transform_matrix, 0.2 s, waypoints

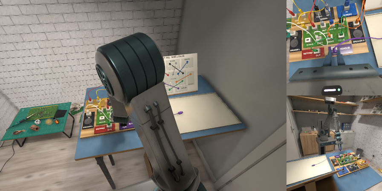R 494 101 927, 54 -4 -84, -13 -99 -3, 16. Base. Head -16 43. Camera 3 128 1550, 71 -20 -68, -28 -96 0
matrix: 0.830 -0.133 0.541 0.494 -0.130 -0.990 -0.045 0.101 0.542 -0.033 -0.840 0.927; gripper: 0.016
base: 0.000 0.000 0.000
head: -0.281 0.747

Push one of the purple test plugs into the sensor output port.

matrix: 0.813 -0.097 0.574 0.508 -0.080 -0.995 -0.056 0.104 0.577 -0.001 -0.817 0.897; gripper: 0.000
